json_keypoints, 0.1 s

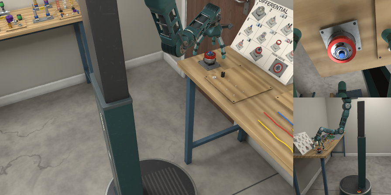R 455 224 78, 0 0 -100, -66 -75 0, 147, tips 0 -83 153, 70 41 153, -71 41 153. Base. Camera -255 -895 830, 23 75 -63, 94 -35 -6
{"arm": {"points": [454.8, 223.5, 198.3, 509.7, 286.6, 78.3, 399.4, 160.7, 78.4], "thumb": [0.0, -83.0, 152.6], "index": [70.3, 40.6, 152.9], "middle": [-70.9, 40.9, 153.1]}, "base": [0.0, 0.0, 0.000]}

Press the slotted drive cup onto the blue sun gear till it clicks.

{"arm": {"points": [454.5, 223.3, 198.1, 509.6, 286.6, 78.1, 399.0, 160.4, 78.1], "thumb": [0.0, -83.0, 152.8], "index": [71.3, 41.2, 151.6], "middle": [-72.0, 41.6, 151.9]}, "base": [-0.1, 0.0, 0.000]}
